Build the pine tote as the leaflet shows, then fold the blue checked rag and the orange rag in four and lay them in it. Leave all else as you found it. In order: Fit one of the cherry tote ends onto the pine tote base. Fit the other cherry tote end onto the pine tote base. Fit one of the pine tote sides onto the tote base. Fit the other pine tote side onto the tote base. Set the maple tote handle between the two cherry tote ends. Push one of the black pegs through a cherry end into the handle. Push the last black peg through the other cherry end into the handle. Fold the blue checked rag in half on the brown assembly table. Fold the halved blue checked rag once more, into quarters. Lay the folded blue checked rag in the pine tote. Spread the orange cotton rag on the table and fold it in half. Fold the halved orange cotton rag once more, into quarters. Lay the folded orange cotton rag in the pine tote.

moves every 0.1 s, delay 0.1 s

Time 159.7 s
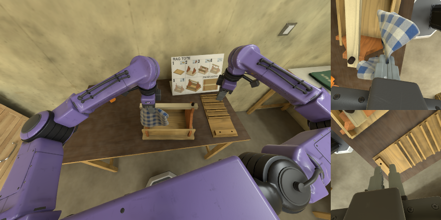C555 R568615345500600500538500592014e623577284 L488614325500600499501499400004e418582286 E483555

L553521517510500499500e545520508
L537528514514500499500e528528502
L520529510514499499500e511529498
L508524506512500499500e503526497
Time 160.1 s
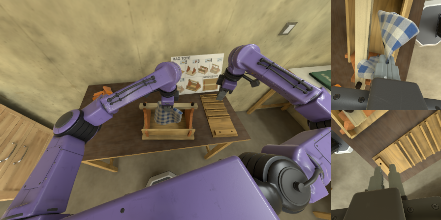C555 R568615345500600500538500592014e622577283 L501620330499600508500508400004e428586288 E483555

L502515503508499499500e498517497
hold
hold
L500501500501500500500
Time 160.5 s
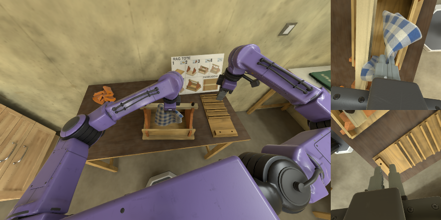C555 R568615345500600500538500592014e623577283 L503625331500599517501517401004e429592287 E483555

hold
hold
hold
hold
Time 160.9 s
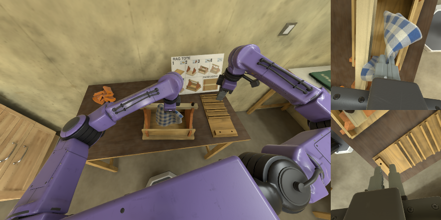C555 R568615345500600500538500592014e623577284 L503625331500598517501517402004e429593287 E483555

hold
hold
hold
hold
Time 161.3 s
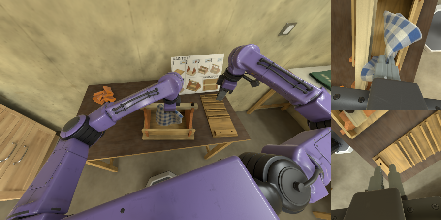C555 R568615345500600500538500592014e622577284 L503625331500598517501517402004e429593287 E483555

hold
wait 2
L500507499501500500500
L500516499
L500528497502500500500
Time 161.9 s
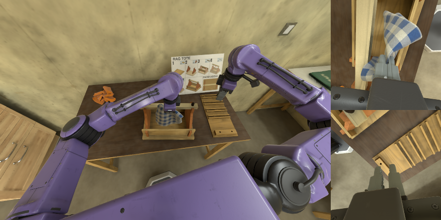C555 R568615345500600500538500592014e622577284 L503627331500598518501518402004e429594287 E483555

L500535496503500500500e496525493
L500538493504500500500e495529491
L500538491e495528491
L500536489503500500500e494524491
